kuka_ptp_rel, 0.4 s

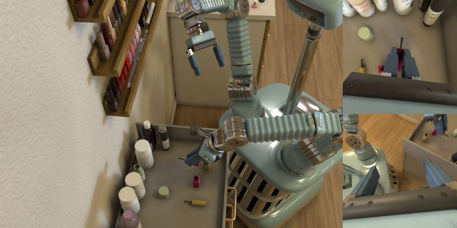R joints -33 -25 -13 97 16 88 114, 284 -171 224, 15 73 -67, 99 -10 12, 94. L joints -4 12 28 97 -16 46 153, 523 15 81, 44 -43 -79, -83 -53 -17, 15. Torso joints 255. Camera 891 519 1101, -33 -54 -78, -80 59 -7

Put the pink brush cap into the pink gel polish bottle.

L: PTP_REL {A1 2.44, A2 -10.89, A3 5.29, A4 4.84, A5 6.96, A6 0.68, A7 -39.95}
L: GRIP(0.0)
